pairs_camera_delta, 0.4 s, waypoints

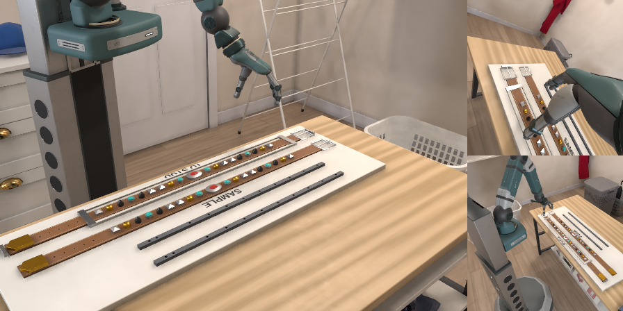R 65 -164 1350, 1 89 46, 94 15 -31, 96, tips 15 -12 123, 21 105 124, 4 106 126. Base. Camera 1382, 0 -88 -47

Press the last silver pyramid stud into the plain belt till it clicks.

done
